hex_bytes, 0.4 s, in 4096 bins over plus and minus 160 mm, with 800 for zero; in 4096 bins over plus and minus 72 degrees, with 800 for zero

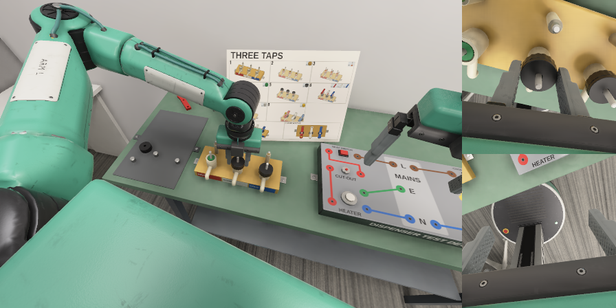R 285 256 166, 0 100 0, 90 0 -43, 110. L 20 465 335, 0 100 0, 99 0 -14, 41. Base. Head 25 52. Camera 544, 0 79 61, 100 0 0

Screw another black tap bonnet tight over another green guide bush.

80080080080080080000080280A8047FC7F8D6CAB3800800800800800
